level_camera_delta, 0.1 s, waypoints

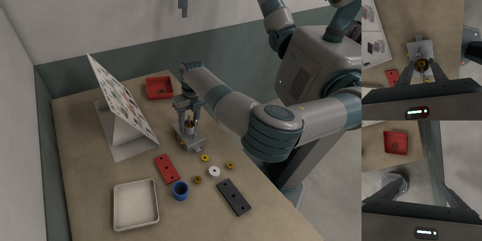R 16 347 1154, 0 100 0, -15 0 99, 128. L 46 621 587, 0 100 0, 88 0 47, 54. Base. Camera 694, 2 71 71, 100 -2 0

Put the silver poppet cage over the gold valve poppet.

R500500500500500500500 L500505500500499501495 B500500500
